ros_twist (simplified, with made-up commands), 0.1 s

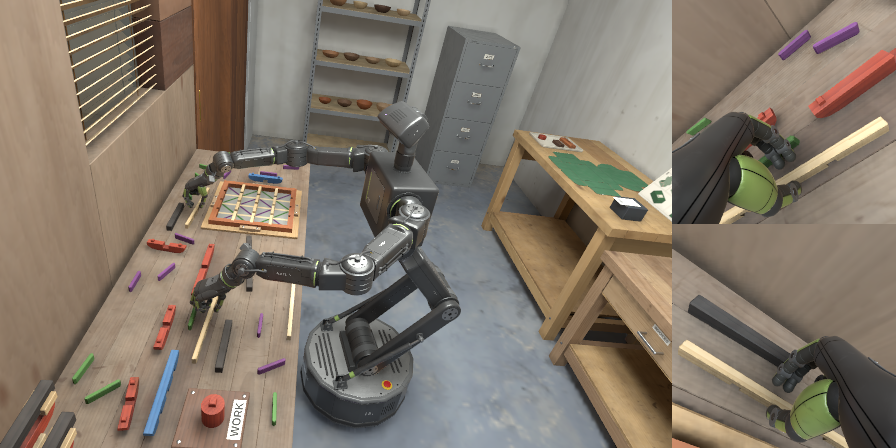R 730 -258 36, -1 0 -100, 97 -24 0, 21, tips 15 29 124, 24 64 126, 7 65 125, -10 40 66, -21 39 60. L 656 315 37, -1 -1 -100, -98 20 1, 21, tips 15 -29 125, 24 -65 126, 6 -64 125, -10 -41 66, -22 -39 59. Base. Camera 609 1266 984, -24 -80 -54, -97 20 14

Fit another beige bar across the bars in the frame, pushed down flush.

right_twist: {linear: {x: -0.002, y: 0.001, z: -0.053}, angular: {x: 0.00, y: 0.00, z: 0.00}}
right_gripper: {position: 0.019}
right_thumb: {thumb_x: 0.001, thumb_y: 0.018, thumb_z: -0.002}
right_index: {index_x: -0.001, index_y: -0.029, index_z: 0.000}
right_middle: {middle_x: -0.005, middle_y: -0.021, middle_z: 0.000}
right_ring: {ring_x: 0.000, ring_y: 0.000, ring_z: 0.000}
right_little: {little_x: 0.000, little_y: 0.000, little_z: 0.000}
left_twist: {linear: {x: 0.001, y: 0.002, z: -0.047}, angular: {x: 0.00, y: 0.00, z: 0.00}}
left_gripper: {position: 0.018}
left_thumb: {thumb_x: 0.006, thumb_y: -0.030, thumb_z: -0.002}
left_index: {index_x: 0.000, index_y: 0.030, index_z: 0.000}
left_middle: {middle_x: 0.000, middle_y: 0.025, middle_z: 0.000}
left_ring: {ring_x: 0.000, ring_y: 0.000, ring_z: 0.000}
left_little: {little_x: 0.000, little_y: 0.000, little_z: 0.000}
cmd_vel: {linear: {x: 0.000, y: 0.000}, angular: {z: 0.00}}
